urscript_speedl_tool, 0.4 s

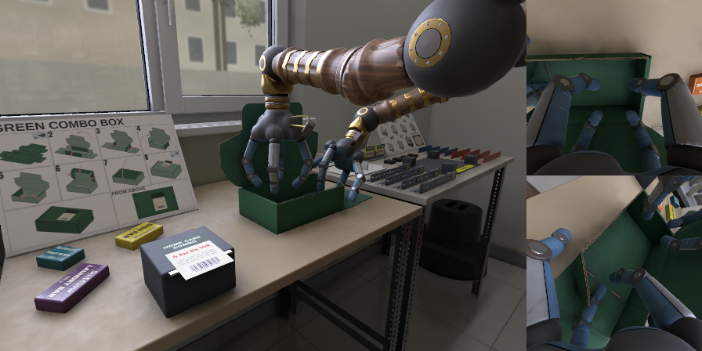R 169 257 808, -58 66 -47, -63 0 78, 189, tips 0 -106 177, 1 0 173, 4 103 179, -39 4 178. L 33 204 710, 0 100 0, -15 0 -99, 77, tips 0 48 179, 48 0 179, 0 -48 179, -48 0 179. Base. Camera 1067, 0 26 97, 100 1 0

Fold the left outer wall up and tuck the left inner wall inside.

speedl(in_tool([0.000, 0.000, 0.000, 0.00, 0.00, 0.00]), a=5) # right
rq_move(10) # right
set_thumb([0.000, 0.000, 0.000]) # right
set_index([0.000, 0.000, 0.000]) # right
set_middle([0.007, -0.004, 0.003]) # right
set_ring([0.002, -0.032, 0.003]) # right
speedl(in_tool([0.000, -0.001, 0.000, 0.00, 0.00, 0.00]), a=5) # left
rq_move(154) # left
set_thumb([0.000, 0.000, 0.000]) # left
set_index([0.000, 0.000, 0.000]) # left
set_middle([0.000, 0.000, 0.000]) # left
set_ring([0.000, 0.000, 0.000]) # left
set_base([0.000, 0.000, 0.000])
